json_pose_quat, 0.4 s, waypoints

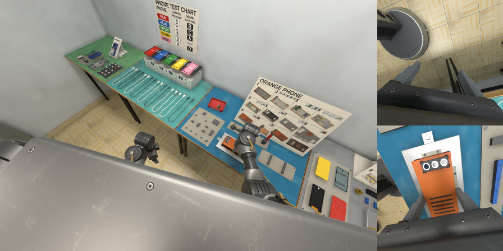R 505 -207 52, 0 0 -100, 93 -36 0, 75. L 309 287 63, 0 0 -100, 80 60 0, 94. Base. Camera 116 18 841, 50 13 -86, 26 -97 0
{"right": {"position": [0.505, -0.207, 0.052], "rotation": [0.001, 0.825, 0.565, 0.000], "gripper": 0.075}, "left": {"position": [0.309, 0.287, 0.063], "rotation": [0.001, 0.445, 0.896, 0.000], "gripper": 0.094}, "base": [0.000, 0.000, 0.000]}

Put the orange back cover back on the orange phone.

{"right": {"position": [0.506, -0.207, 0.041], "gripper": 0.065}, "left": {"rotation": [0.001, 0.445, 0.896, 0.001]}}
